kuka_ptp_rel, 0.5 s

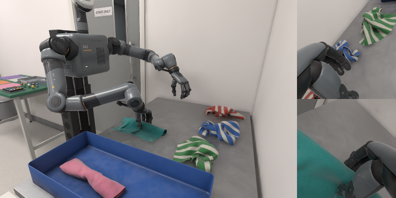R joints 20 23 -30 101 60 -80 -51, 495 -51 824, 1 1 -100, -1 100 1, 22, tips 16 27 123, 25 66 125, 6 66 125, -14 65 121. L joints 51 59 -58 107 50 -57 40, 634 141 969, 1 0 -100, -93 38 -1, 44, tips 17 -16 124, 26 -77 124, 6 -77 125, -15 -77 121. Torso joints 692. Base. Camera 920 -754 1260, -45 83 -32, 88 48 0

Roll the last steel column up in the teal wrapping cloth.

R: PTP_REL {A1 0.72, A2 1.25, A3 2.36, A4 3.20, A5 2.38, A6 -2.94, A7 1.83}
R: GRIP(0.0)
L: PTP_REL {A1 0.04, A2 -0.08, A3 -0.03, A4 -0.09, A5 -0.01, A6 -0.01, A7 -0.01}
